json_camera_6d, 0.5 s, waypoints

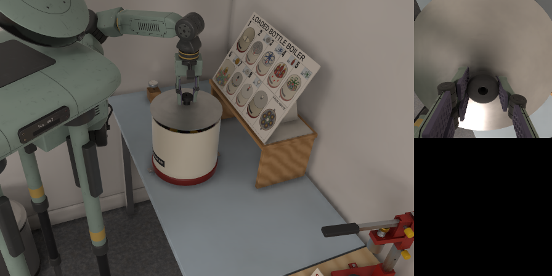R -66 -137 1401, -6 77 63, 99 -3 13, 36. Base. Camera 1810, 6 -78 -63
{"arm": {"position": [-0.066, -0.137, 1.401], "rotation": [-0.118, -0.632, 0.766, 0.991, -0.025, 0.132], "gripper": 0.036}, "base": [0.000, 0.000, 0.000]}

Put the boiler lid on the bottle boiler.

{"arm": {"position": [-0.066, -0.130, 1.405], "rotation": [-0.117, -0.629, 0.768, 0.991, -0.024, 0.132], "gripper": 0.031}, "base": [0.000, 0.000, 0.000]}
